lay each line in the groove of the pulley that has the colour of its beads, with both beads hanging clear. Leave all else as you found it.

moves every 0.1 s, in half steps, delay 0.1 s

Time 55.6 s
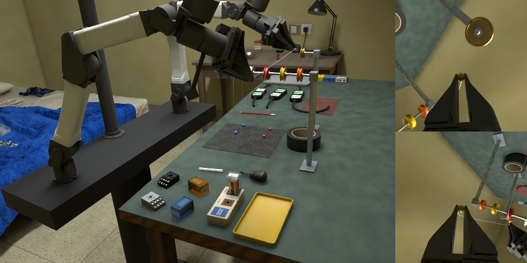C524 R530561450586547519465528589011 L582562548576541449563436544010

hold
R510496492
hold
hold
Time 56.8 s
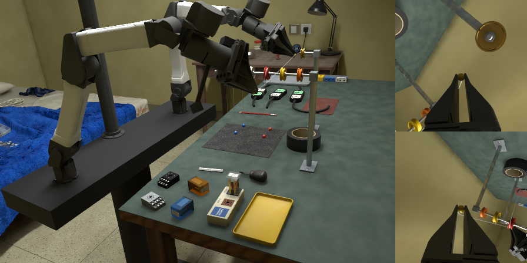C524 R530566450586546520464528589011 L580567549576540449563436544010

hold
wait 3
R498498502 L496502501
R500510502 L496512501
R501522504 L495522497
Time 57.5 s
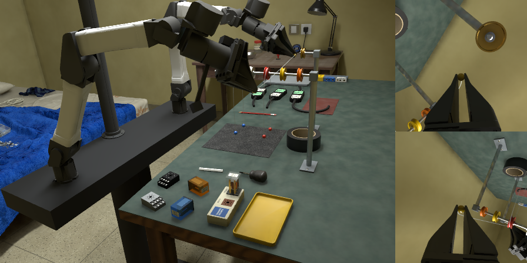C524 R530567450586546520464528589011 L580568549576540449563436544010

R504530507 L497532495500502498500
R505548511502504500500 L498556490497510503500
R507566515506506501500 L499584486492518508500
R511590520511508506500 L498602474488528511500
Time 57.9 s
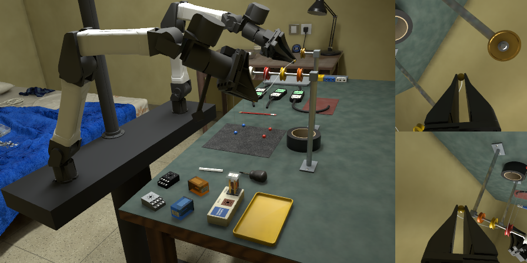C524 R531575451586547520465527590011 L579575548574540446565437542010

R514606528514508509500 L497612470487532513500
R520608537516508509500 L492612463487534513500
R528614543516508507500 L482608455487536513500
R529616549518508508500 L474598446488538513500
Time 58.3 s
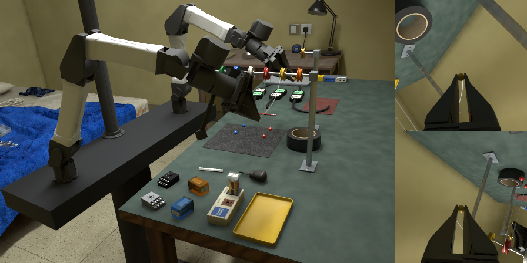C524 R533590455585548520468519593011 L578592542560540431576445534010

R530612553519508510500 L468588439488540513500
R534590554518506506500 L471574435490540510500
R541568557515506503500 L472566430490540510500
R542558562517504502500 L466566428493542514500
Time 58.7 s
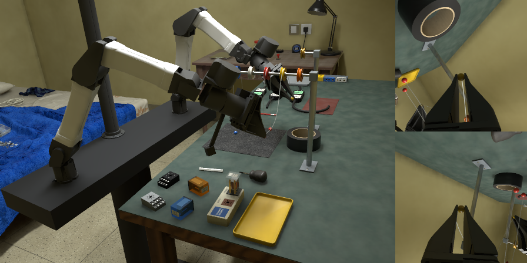C524 R539605464585548522471508595011 L574605532540538417586452519010

R543556566517504504500 L461562427493542516500
R546550568517504504500 L463548426493542514500
R547542567517504502500 L463536426493540514500
R543534566517504502500 L464528430493540514500
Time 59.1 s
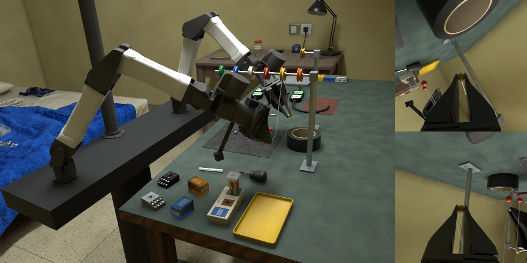C524 R546615476584549525473496596011 L567615519513537408592461498010

R538530561515504505500 L465524434495536513500
R530526553511502506500 L470522447496530511500
R521524540510502506500 L475518458498524509500
R510522526 L482512475499516506500
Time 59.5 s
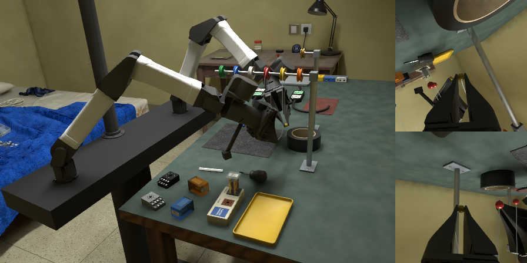C524 R551617484583548528474489596011 L562618511496535406592466484010

hold
hold
hold
hold
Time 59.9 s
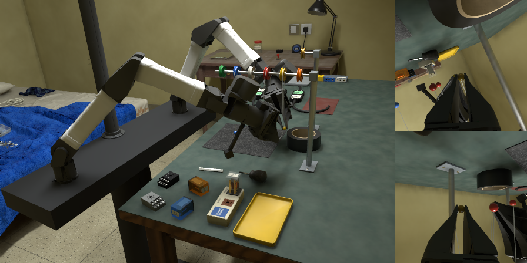C524 R552618486583548528475487596011 L561618509492534406592467480010

hold
hold
hold
hold
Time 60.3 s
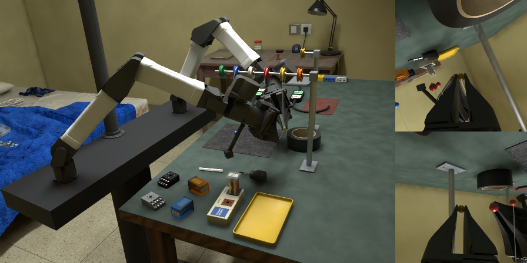C524 R552618486583548528475487596011 L561618509492534406592467480010

hold
hold
hold
hold
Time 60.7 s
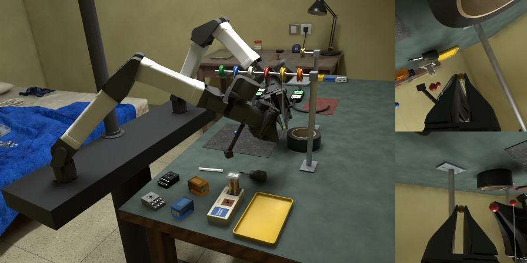C524 R552618486583548528475487596011 L561618509492534406592467480010

hold
hold
hold
hold
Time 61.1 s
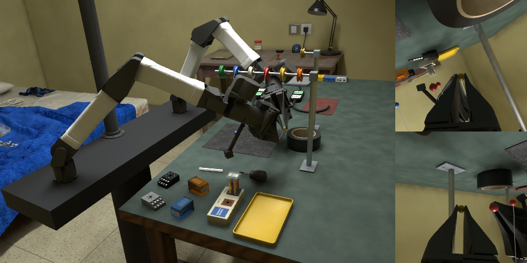C524 R552618486583548528475487596011 L561618509492534406592467480010

hold
hold
hold
hold
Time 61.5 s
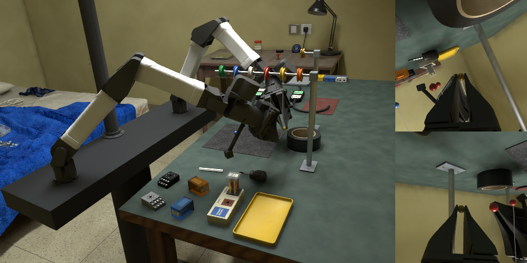C524 R552618486583548528475487596011 L561618509492534406592467480010

hold
hold
hold
hold
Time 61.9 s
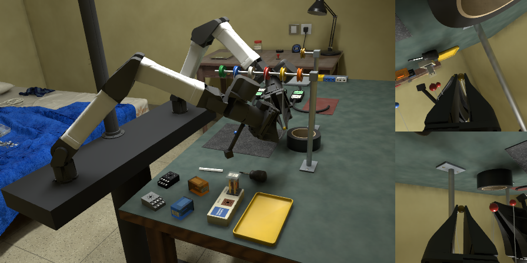C524 R552618486583548528475487596011 L561618509492534406592467480010

hold
hold
hold
hold
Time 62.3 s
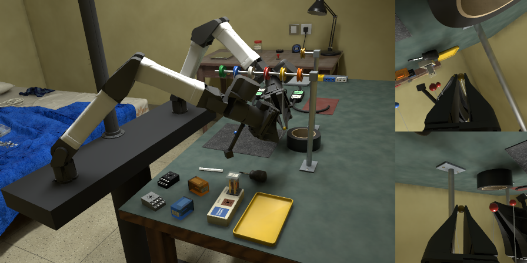C524 R552618486583548528475487596011 L561618509492534406592467480010

hold
hold
hold
hold
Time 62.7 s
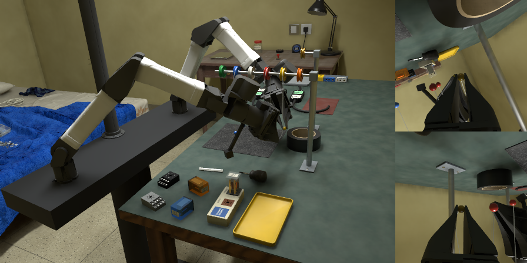C524 R552618486583548528475487596011 L561618509492534406592467480010

hold
hold
hold
R500500500500500500500 L500500500500500500500
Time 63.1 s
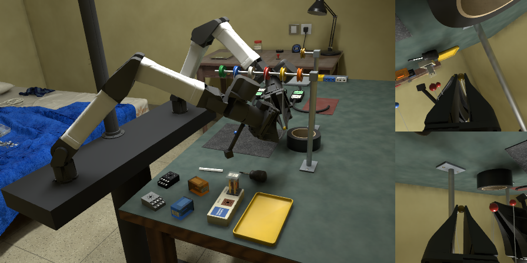C524 R552618486583548528475487596011 L561618509492534406592467480010

hold
hold
hold
R500500500 L500500500
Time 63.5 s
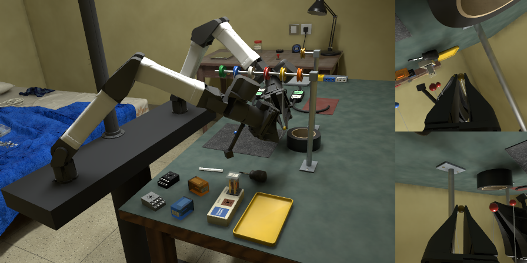C524 R552618486583548528475487596011 L561618509492534406592467480010

hold
hold
hold
R500500500500500500525 L500500500500500500526
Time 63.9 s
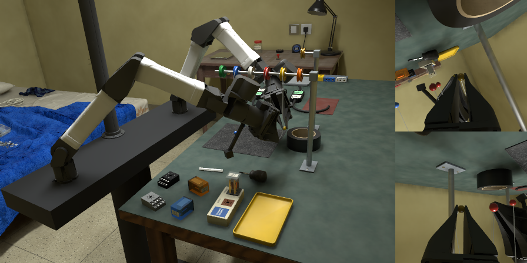C524 R552618486583548528475487596011 L561618509492534406592467480010

hold
hold
hold
hold
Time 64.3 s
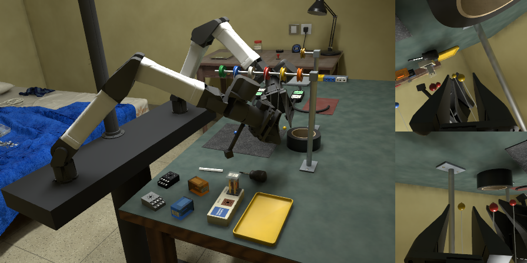C524 R552618486583548528475487596036 L562618509492534406592467480036

R488492490 L506494511
R474482475500498498500 L514488526500498500500
R454474449500492498500 L531488540500490498500
R446464420500488498500 L548486549499478496500
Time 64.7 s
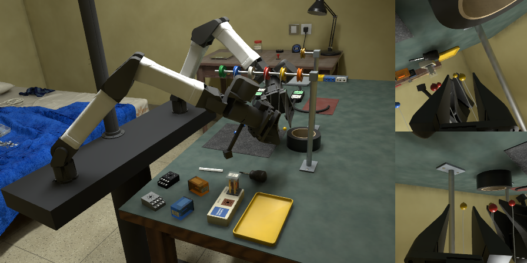C524 R548618483582549529473487596036 L563619512494535407593468481036

R444446432499482494500 L526472543498470498500
R444432469495478489500 L485452534497468507500
R441422513491474488500 L466432548498470517500
R439422532489474488500 L473420571499472523500
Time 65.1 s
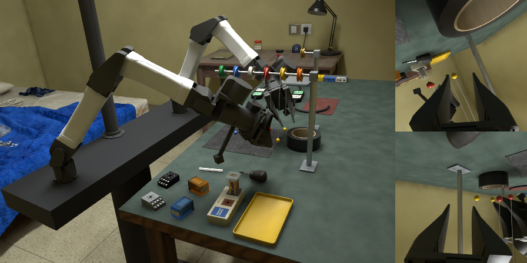C524 R540611475581547536464490593036 L564614518506535406595470495036

R444430533492476490500 L484422575498478521500
R451444527492478493500 L495434571500480518500
R463464518 L497456550
L495476526500494508500
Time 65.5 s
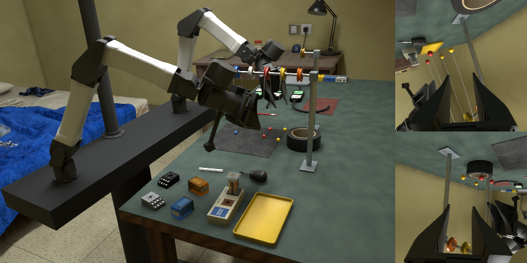C524 R532599479578544544452498588036 L563602530515536408598481509036

hold
R490494508500496500500
hold
hold
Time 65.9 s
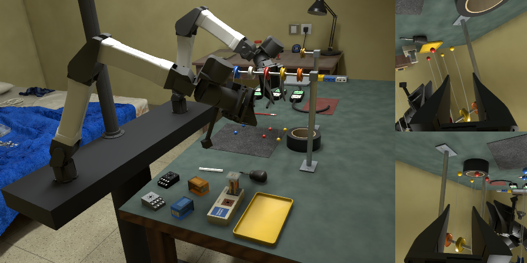C524 R531599479578544545451498587036 L562602531515536408598483509036

R492494508
hold
hold
hold
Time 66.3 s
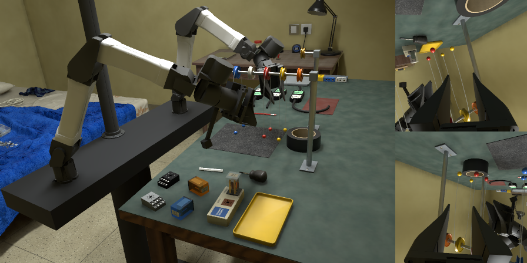C524 R531599479578544545451498587036 L562602531515536408598483509036

hold
hold
hold
hold
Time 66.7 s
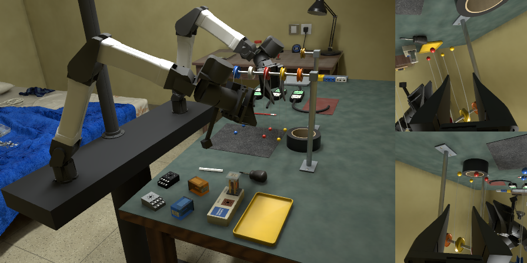C524 R531599479578544545451498587036 L562602531515536408598483509036

done
